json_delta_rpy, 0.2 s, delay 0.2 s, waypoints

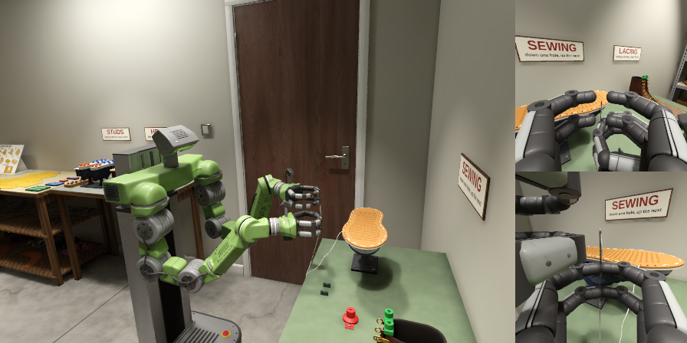R 673 -37 1001, 88 48 0, 48 -88 0, 0, tips 18 -6 130, 18 6 131, -18 6 130, -18 -6 130. L 647 -26 1075, 88 -47 0, -47 -88 0, 12, tips 18 14 131, 18 -14 131, -18 -14 130, -18 14 130. Base. Camera 890 -1037 1444, -40 89 -24, 92 40 -5

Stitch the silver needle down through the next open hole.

{"right": {"position": {"x": 1.3, "y": -1.4, "z": -1.0}, "rotation": {"roll": -0.3, "pitch": -0.2, "yaw": -0.8}, "thumb": {"thumb_x": 0.0, "thumb_y": 2.9, "thumb_z": -1.9}, "index": {"index_x": 0.0, "index_y": -5.1, "index_z": -3.0}, "middle": {"middle_x": 0.0, "middle_y": -4.4, "middle_z": -2.7}, "ring": {"ring_x": 0.0, "ring_y": 4.2, "ring_z": -2.7}}, "left": {"position": {"x": 0.3, "y": -0.4, "z": 0.1}, "thumb": {"thumb_x": 0.0, "thumb_y": -0.1, "thumb_z": 0.0}, "index": {"index_x": 0.0, "index_y": 0.1, "index_z": 0.1}, "middle": {"middle_x": 0.0, "middle_y": 0.1, "middle_z": 0.1}, "ring": {"ring_x": 0.0, "ring_y": -0.1, "ring_z": 0.1}}, "base": {"forward": -0.2, "left": 0.1, "turn_left": 0.0}}
